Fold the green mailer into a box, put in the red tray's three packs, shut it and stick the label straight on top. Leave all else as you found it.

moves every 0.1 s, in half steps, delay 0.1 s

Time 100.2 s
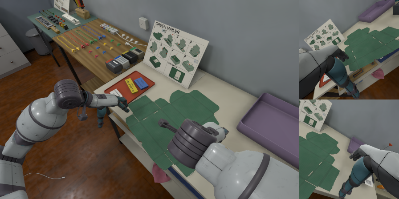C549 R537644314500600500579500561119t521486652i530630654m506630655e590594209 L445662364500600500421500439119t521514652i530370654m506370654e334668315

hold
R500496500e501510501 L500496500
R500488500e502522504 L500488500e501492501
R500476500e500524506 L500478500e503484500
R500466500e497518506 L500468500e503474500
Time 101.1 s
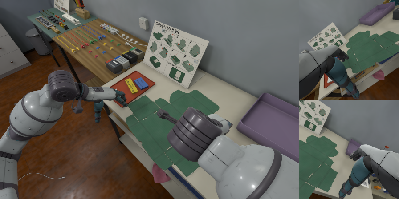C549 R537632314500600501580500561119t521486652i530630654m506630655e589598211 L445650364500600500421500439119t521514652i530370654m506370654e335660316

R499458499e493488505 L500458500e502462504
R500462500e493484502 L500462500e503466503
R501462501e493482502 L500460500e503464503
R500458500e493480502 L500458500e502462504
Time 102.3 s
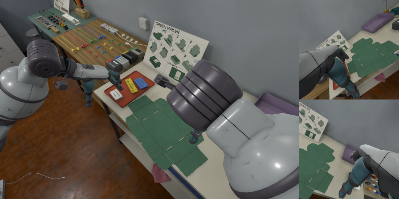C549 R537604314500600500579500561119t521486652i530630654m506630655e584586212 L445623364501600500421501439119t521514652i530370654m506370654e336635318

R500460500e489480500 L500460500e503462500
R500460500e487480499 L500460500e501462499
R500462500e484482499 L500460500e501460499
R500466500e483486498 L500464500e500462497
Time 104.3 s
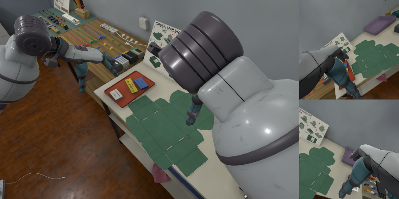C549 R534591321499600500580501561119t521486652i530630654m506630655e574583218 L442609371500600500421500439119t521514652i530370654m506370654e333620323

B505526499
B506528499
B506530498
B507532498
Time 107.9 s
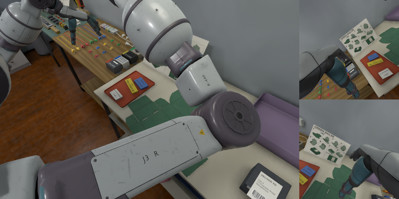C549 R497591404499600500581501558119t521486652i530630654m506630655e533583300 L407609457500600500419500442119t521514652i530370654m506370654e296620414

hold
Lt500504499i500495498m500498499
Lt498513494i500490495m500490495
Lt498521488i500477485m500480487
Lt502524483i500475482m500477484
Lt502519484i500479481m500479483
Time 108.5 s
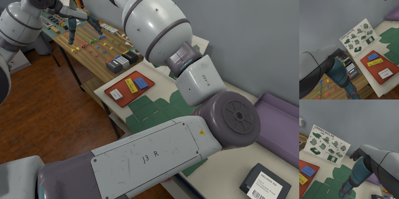C549 R497591404499600500581501558119t521486652i530630654m506630655e533583300 L407610457500600500419500442119t520530644i530356647m506356646e296620414

Lt503511489m500489489
Lt498505494i500495494m500494493
Lt499502498
R501504496t500501500i500499500m500499500 L504504498500502500500t499498501i500503503m500502502
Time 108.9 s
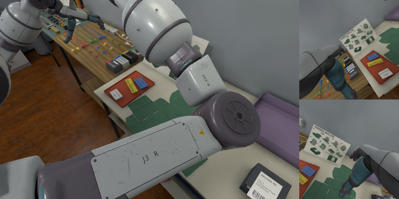C549 R497591404499600500581501558119t521486652i530630654m506630655e533583300 L407609457500600500419500442119t522544630i530340631m506340632e296620414

R507534471501498499500t500504501i500496501m500495500e525480452 L530526479500516500500t500494504i500506506m500506506
R517570440t500508501i500492501m500492500e548450403 L563552458500532500500t500492509i500510509m500509509
R524586418501498499500t500510501i500490501m500490500e548464386 L581562444500540500500t500489509i500511509m500511509
R523588416503496500500t500511500i500490500m500489500e531508393 L584564441500542500500t500491507i500506505m500505504
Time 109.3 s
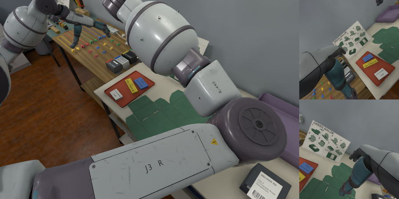C549 R500601395501600500581499559111t522492653i530623655m506624654e539578290 L416617451500600500410499456119t521538637i530348638m506347639e297619415

R519588420t500511500i500490500m500489500e518540397 L581566444500542500500t500497502i500505504m500505504
R519588423500496500500t500511500i500490500m500489500e511548399 L580568449500540497500i500502502
R519588423t500511500i500489500m500489500e507546398 L580568449500540497500t500501500e541502527
R519590423501498499500t500511500i500489500m500489500e501544398 L581568444500542497500t500499501e554514528
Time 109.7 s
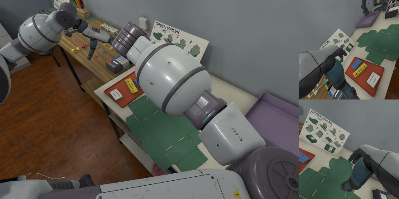C549 R504620378502600502579497561084t522506653i530610655m506611654e544584268 L433632439499600500401499485119t521533641i530354643m506353644e302616421

R520580426501498499500t500511500i500490500m500489500e493550401 L579560447500540497500t500498501e562524524
R518576430501496499500t500510500i500490500m500489500e488552404 L572558452499536499500t500499500i500501500e567540516
R518576433t500509500i500489500m500488500e486540403 L573554453497534500500t500499500i500503501m500502501e581552509
R517582429501498499500t500508500i500495500m500495500e483528397 L583554448494534500500i501500500m500500501e601560506
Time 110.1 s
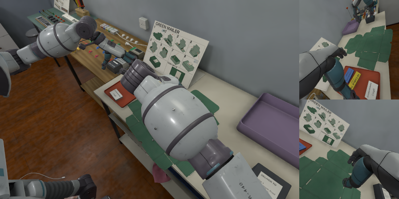C549 R509638362504600503578495563057t522519653i530597655m506597655e543594246 L450645428499600500401499514119t522531642i530355643m506354644e315621426

R518586424501498499500t500502500i500495500m500495500e479522393 L593548447490534505500i500499500m500499500e618560505
R518590421501496499500t500502500m500498500e473520394 L597542445489530509500m500499499e632556502
R505588423504496496500i500497500m500499500e468524399 L600536445488526510500
R477586427511498488500t500508499i500493499m500497499e462536414 L600536445485526511500
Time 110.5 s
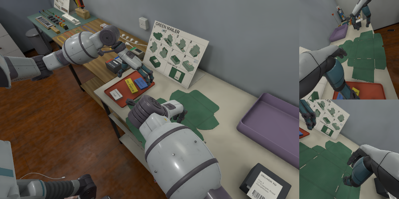C549 R513657345506600504576493564047t522523653i530591655m506591654e538600223 L470655416493600494408496538119t521530642i530354644m506354644e340633427

R449580437518500481500t500502500i500500499m500499500e458552431 L597536448485526511500
R426570448522500476500i500501500m499500500e453568454 L593534449486526512500
R416566458524500474500m500501500e449578470 L593532449488526510500
R422568464526500472500m500501500e445582477 L593534449488524510500
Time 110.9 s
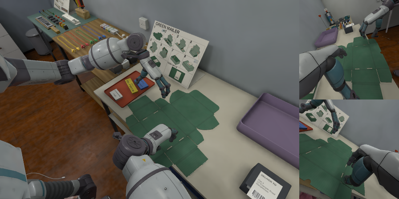C549 R501674333520596517573473563042t521527653i530589654m505590654e529611208 L491663405482597485418494557119t521530642i530354644m506354644e371641425

R432570470526502469500e443582483 L587538453485524511500
R444576475528502466500e442580492 L578548463481524512500
R457574482528500466500e449568499 L566558476478524515500
R476548491519500479500 L549570488474524517500
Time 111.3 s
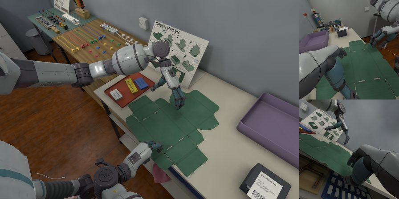C549 R488689327542584535564445554044t521526653i530590655m506590654e517628204 L508672395469592477431495572119t521530642i530354644m506354644e398641418

R494516500 L540570498472522518500
L524554500479514514500
L508524500492506506500
L499504501
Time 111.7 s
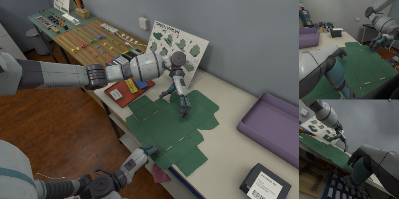C549 R487693326547579540560438551044t521526653i530590655m506590654e513633204 L515685394455582466442502581119t521530642i530354644m506354644e419638409

hold
hold
R509504505 L499518501
R520510513 L494542500
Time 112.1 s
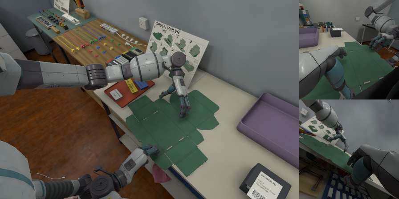C549 R487693326547579540560438551044t521526653i530590655m506590654e513633204 L515685394455583466442502581119t521530642i530354644m506354644e420638409

R523504516 L493552499
R519488515 L496542499
R516474509 L496532499
R513466507e514482499 L496526496m496502503
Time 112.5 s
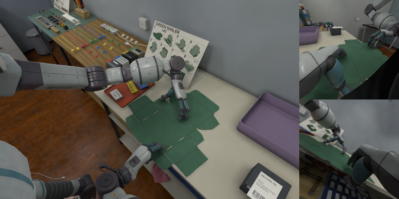C549 R491692330547579540560438551044t521526653i530590655m506590654e514632205 L514692394458583464441505581119t522530642i530354644m510352642e420640408

R516464509500498500500e517482502
R522466515e516482501
R525452515e517478499 Lt497499501m494503504
R526422516e523468499
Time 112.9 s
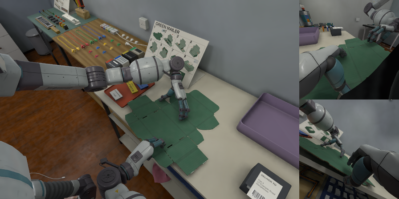C549 R494684332547579540560438551045t521524653i530590655m506590654e517629205 L514692394458584464441505581119t524531642i530354644m511353642e419640407

R529408519499500501500t500502500e526464502 Lt496498501m493503504
R535406524496500504500e531458507 Lt495498501m492503504
R545412531493500507500e536452514 Lt495497501m492503504
R554418539489500512500t499503500e539446520 Lt495497501m491503504
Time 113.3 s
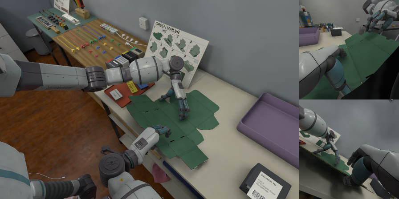C549 R500665336545581539561441553045t522524654i530590655m506590654e523621206 L514692394459584464441506581119t523531642i530354644m510353644e419641408

R563426544486500515500e541442527 Lt495497501m490503503
R570434548486500515500t499504499e541440529 Lt494497501m490504503
R574446552486500515500e538444532 Lm489504502
R580454558488500516500e534448534 Lt494497501m489504502
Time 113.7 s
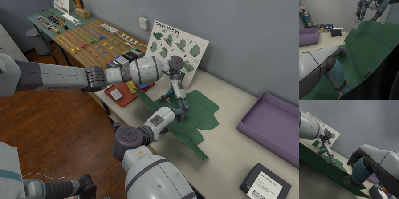C549 R514649345536588530567453557044t521525653i530590655m506590654e531609211 L514692394459584464441506581119t523531642i530354644m509353645e419640407

R585466559489500515500e530452536 Lm488504502
R589478560488500513500e527458539 Lt494496501m488505502
R590490561486500515500t501503500e523468543 Lm488505502
R589502563488500516500e517476546 Lm488505502
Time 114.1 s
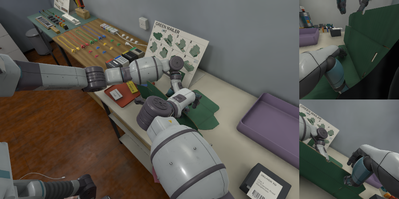C549 R530643358526594521571466561045t521524653i530590655m506590654e538598220 L514691394459584464442507581119t522530642i530354644m507353644e419641408

R592514563489500515500e515482549
R590524561488500513500e514488553 Lm489506503
R577532555489500512500t501505499e511496551
R564532545493500510500e506500544
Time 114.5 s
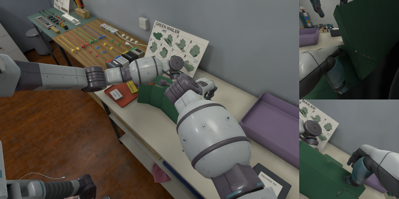C549 R548646370515598512575481564045t521525653i530590655m506590654e542594231 L514691394459584464442507581119t521530642i530354644m505352643e419640407

R542524528496500507500 Lm491507503
R519512512
R485494486505500494500t500503500 Lm491507504
R447474460509500487500 Lt495497502
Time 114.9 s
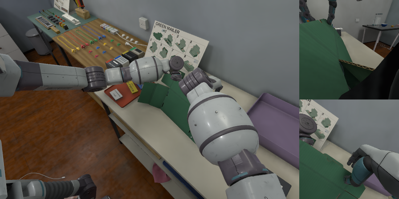C549 R554649374510599509575486564042t522527653i530590655m506590654e543594238 L514691394459584464442507581119t522530642i530354644m505352643e419641408

R421468441514500485500e489502438 Lm491508504
R412476436514500485500t500498500e486506438
R411490434514500485500t500497500e482518443 Lt494497501
R410506436514500485500e479528448
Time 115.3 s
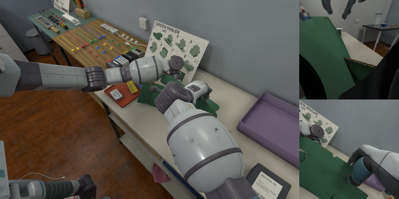C549 R537642362522596519573471562041t521528653i530590655m506590654e540595226 L514691394459584464442507581119t522530642i530354644m505352644e419640407

R411520437512500484500e477536454
R414532437512500484500t500499500e473544459 Lm492509504
R417546440514500485500e467552462
R421560441514502485500e462560465 Lt494497501
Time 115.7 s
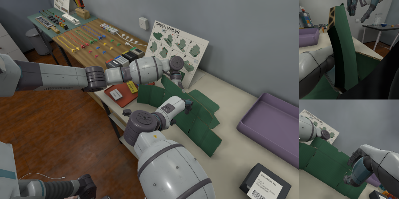C549 R518646348534589529568455558043t521526653i530590655m506590654e535603215 L514691394459584464442507581119t522530642i530354644m505353644e419641408

R427572446514502485500e459564468 L488510495509500508500t494501499i500497497m492505501
R432582453514500485500e456566471 L476482494514500505500t494501499
R449564467508500488500 L457462499517500502500t499503499
R475528485503500494500 L441452505517500499500t504503499m498503500
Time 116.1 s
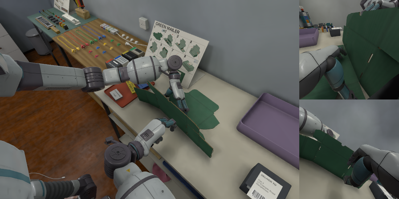C549 R503661337543582538562443553043t521526653i530590655m506590654e527616207 L511689393460586468442503581119t516531641i530352641m498356644e415642409

L432452506513500498500t505502499m506496498
L431458504511500497500m508494497
L443478500510502495500
R499504499500500500500 L458508489505502494500m503497499
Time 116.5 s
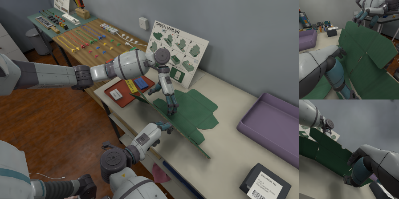C549 R501662337545581538561441553043t521526653i530590655m506590654e525619206 L497679395463590477442497581119t521531641i530351641m504353642e398644416

R487520502501500499500 L471528481504500493500
R471542505503500497500 L475530483507500490500
R461558507503500497500e480546522 L475528485509502487500
R462564509503500497500e480544525 L478528485509502487500i501501501
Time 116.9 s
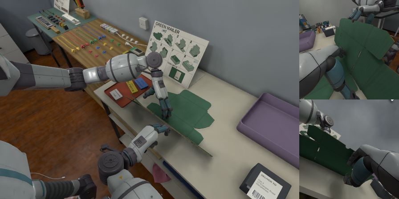C549 R497668337546580539560439552043t521526653i530590655m506590654e523623208 L491683391470594482442497581119t521531641i529351640m505351642e387647416

R469568507e478540521 L481530488509500487500
R473570505e478538518 L485532489509500487500
R480550504e485526513 L488532492507502490500
R494522503 L493534496i501501501
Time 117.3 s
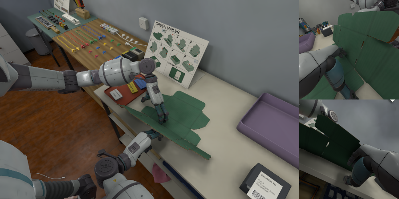C549 R491682339547579540560438551043t521526653i530590655m506590654e518632213 L488690389480597489441497581119t520533641i530351641m505351642e378650415

R503504503 L497534497500500497500
R503498503 L497540497
L496540496i501502501
L496534496506502508500
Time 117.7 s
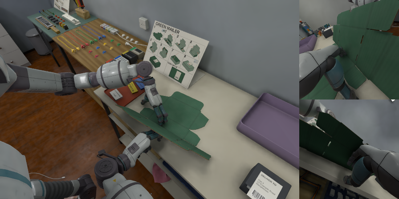C549 R490683339547579540560438551043t521526653i530590655m506590654e517633214 L488693389486598486441503581119t520533641i530350641m508350639e374652413

L497530494m497502504
Lt502500500m496502504
Lt502501500
R504500501 Li502503501m495502505
hold
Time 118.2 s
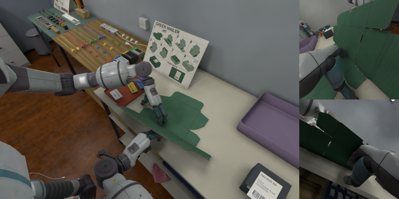C549 R490683339547579540560438551043t521526653i530590655m506590654e517633214 L488693389487598486441504581119t521533640i529351641m508350640e373652413

R507500501 Lm494502505
R509502502
Lt500499500m494502504
Lt500498501
